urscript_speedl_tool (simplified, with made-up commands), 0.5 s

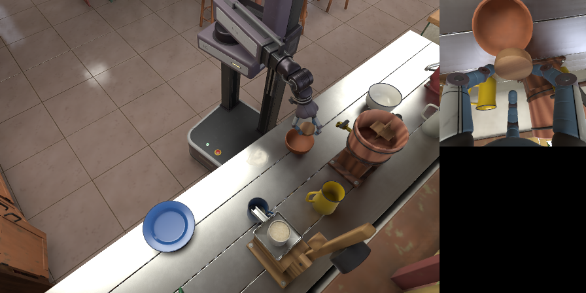R 376 1025 736, 33 91 -26, 94 -32 10, 63, tips 0 -42 147, 37 23 147, -29 17 145. Camera 1186, -1 84 54, 100 1 0

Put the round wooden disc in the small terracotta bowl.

speedl(in_tool([0.027, -0.031, 0.090, 0.00, -0.01, 0.00]), a=5)
rq_move(163)
set_thumb([0.000, -0.006, 0.000])
set_index([0.009, 0.007, 0.002])
set_middle([-0.009, 0.003, 0.001])
